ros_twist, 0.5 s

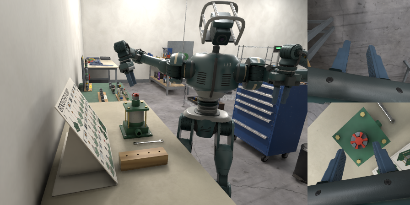R 192 -441 298, -2 34 -94, 100 4 0, 50. L 310 270 302, -1 0 -100, -29 96 0, 31. Base. Camera 1232 -86 523, -93 -21 -29, -23 97 4

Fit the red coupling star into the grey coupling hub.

right_twist: {linear: {x: 0.017, y: -0.112, z: 0.176}, angular: {x: -0.26, y: -0.05, z: 0.37}}
right_gripper: {position: 0.050}
left_twist: {linear: {x: 0.000, y: 0.000, z: 0.000}, angular: {x: 0.00, y: 0.00, z: 0.00}}
left_gripper: {position: 0.031}
cmd_vel: {linear: {x: 0.000, y: 0.000}, angular: {z: 0.000}}
